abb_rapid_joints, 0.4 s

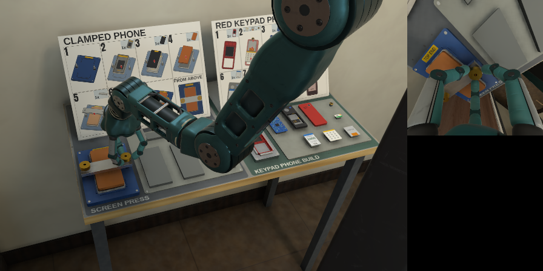R joints -6 14 78 -8 -57 -167, 513 36 45, -7 1 -100, -99 8 7, 29, tips 0 -21 153, 20 12 152, -20 12 153. Torso joints 827. Base. Camera -151 439 818, 51 -54 -67, -68 -73 7
MoveAbsJ [-6.2,14.2,77.8,-7.8,-56.6,-166.8], vmax, fine, tool0;
g_MoveTo 28.8;
Set_thumb [0.0,-21.4,152.9];
Set_index [20.3,11.7,152.5];
Set_middle [-20.1,11.6,152.9];
Set_torso [827.1];
Set_base [0.0,0.0,0.0];

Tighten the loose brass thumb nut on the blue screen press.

MoveAbsJ [-7.3,14.6,77.1,-14.4,-58.2,-155.1], vmax, fine, tool0;
g_MoveTo 10.4;
Set_thumb [0.0,-17.8,151.9];
Set_index [16.4,9.3,152.5];
Set_middle [-14.0,8.0,152.8];
Set_base [-0.1,0.0,0.0];
